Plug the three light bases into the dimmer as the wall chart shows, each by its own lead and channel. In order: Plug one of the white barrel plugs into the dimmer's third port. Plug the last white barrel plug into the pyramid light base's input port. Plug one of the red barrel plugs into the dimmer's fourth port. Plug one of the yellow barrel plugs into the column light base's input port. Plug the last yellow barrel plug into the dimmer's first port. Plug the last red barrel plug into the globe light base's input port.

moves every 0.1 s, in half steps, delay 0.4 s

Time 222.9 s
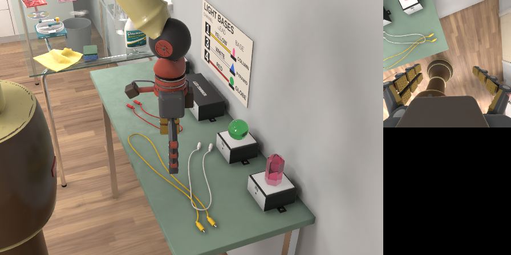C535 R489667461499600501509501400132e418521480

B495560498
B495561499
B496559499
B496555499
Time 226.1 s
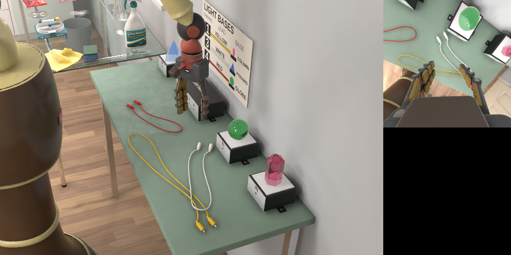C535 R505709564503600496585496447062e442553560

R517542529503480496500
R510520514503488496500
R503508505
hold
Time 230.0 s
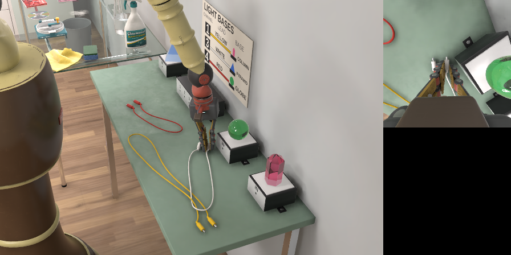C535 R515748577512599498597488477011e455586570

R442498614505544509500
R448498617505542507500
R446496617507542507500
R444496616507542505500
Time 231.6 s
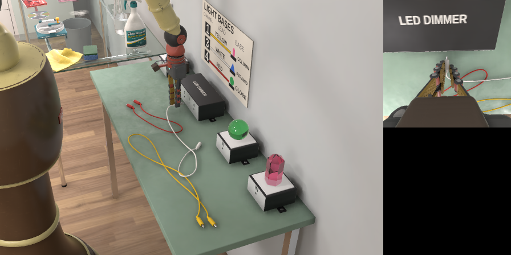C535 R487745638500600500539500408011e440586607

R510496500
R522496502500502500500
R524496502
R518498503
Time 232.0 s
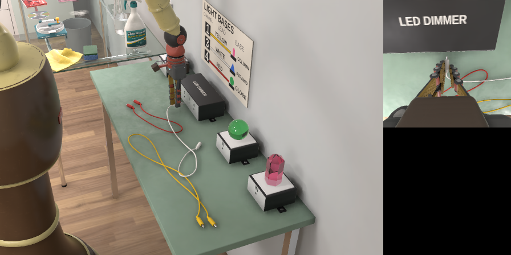C535 R487745638500600500539500408011e440586607

R515498505
R515496505
R517496505
R519496507
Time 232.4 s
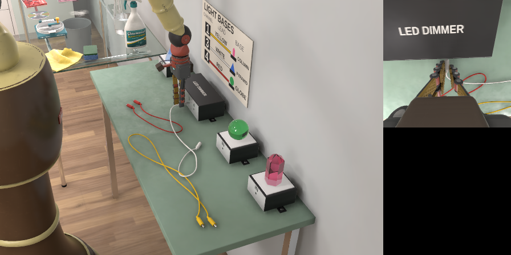C535 R492746639500600500538500407011e442589606

R519496507
hold
hold
R504496501
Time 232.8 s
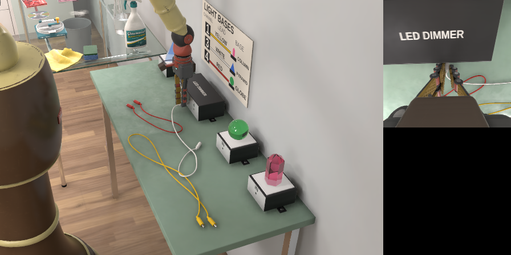C535 R494746639499600500538500407011e443591607

R498496498
R496494497
hold
hold
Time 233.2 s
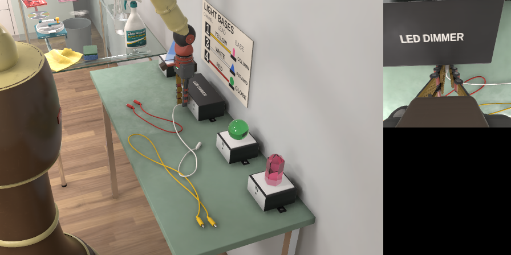C535 R494746640499600500538500407011e443591607

hold
R496494497500500500517
hold
hold
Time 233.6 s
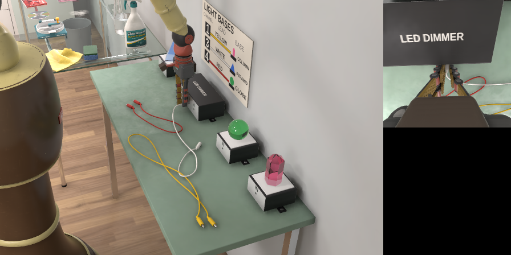C535 R494746639500600500538500407011e442590606

hold
hold
hold
hold
hold
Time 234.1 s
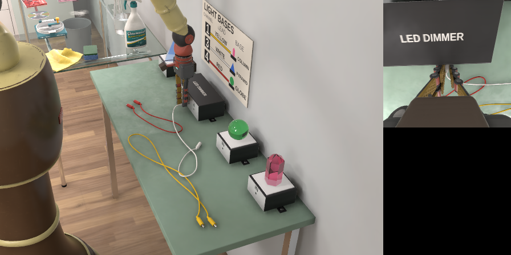C535 R494746639499600500538500407014e442590606

hold
R498496498
hold
hold
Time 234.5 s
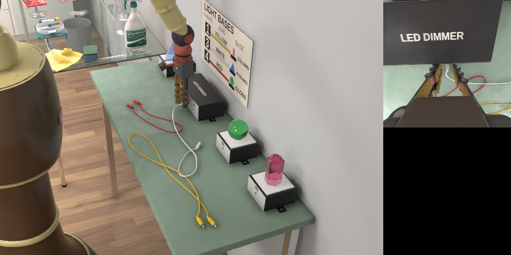C535 R494746639499600500538500407028e442590606

R486476486500494498500
R479458468500484498500
R487450435500472500500
R502460401500462502500
R526478379500456500500
R544494371500454500500
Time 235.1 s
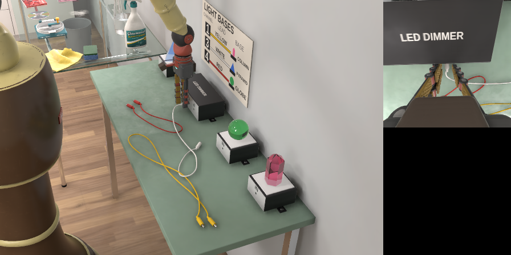C535 R492743638500600500541500409028e441584605

R550502370498454500500
R551500375498454500500
R544500382498456500500
R541498391498462500500
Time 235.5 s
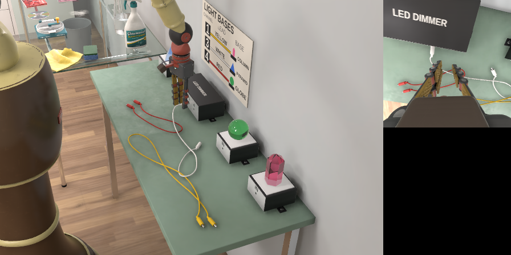C535 R495737618500600501564500423028e445578591

R530498416498472498500
R519498444498480498500
R509498471498488500500
R505498485
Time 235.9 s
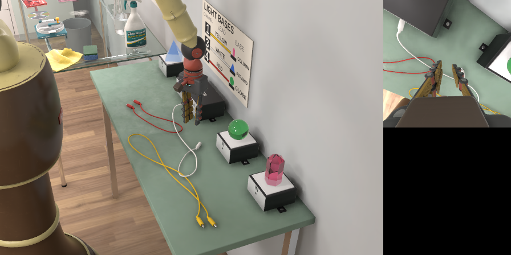C535 R505738593499600501585501447028e451579576

hold
hold
hold
R498516498
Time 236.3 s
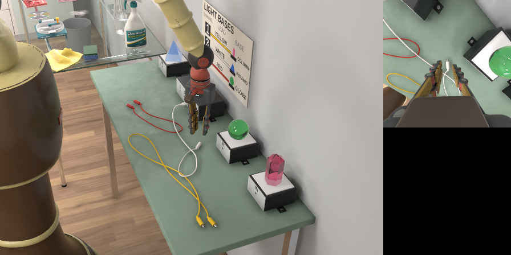C535 R509738582500600501591501459028e453580571

R499534496
R497548493
R499544494
R497540495
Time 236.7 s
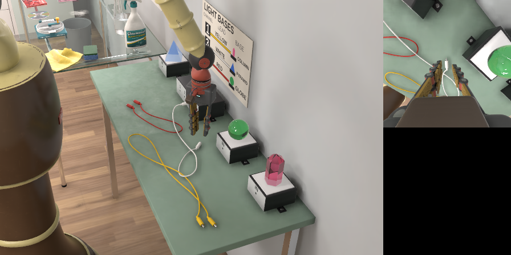C535 R509738582500600500591500459028e453581571

R495530493
R490516484
R489504478
R491498482
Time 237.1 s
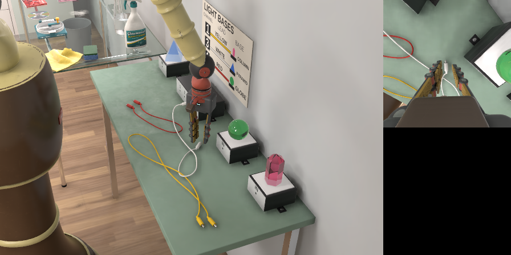C535 R509748581499600500591501459028e455589571

hold
hold
R498498500500498500472
hold
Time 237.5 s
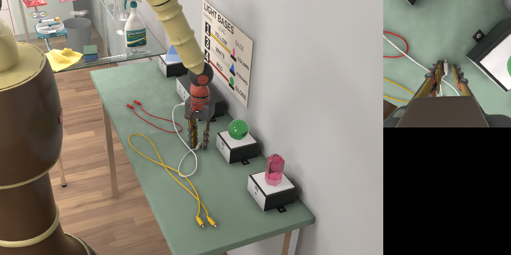C535 R508752579500600500591500459028e456591569

hold
hold
hold
hold
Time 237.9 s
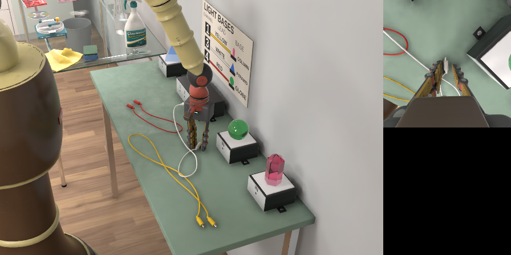C535 R507752578499600500591501459028e456591569

hold
R500496498
hold
hold
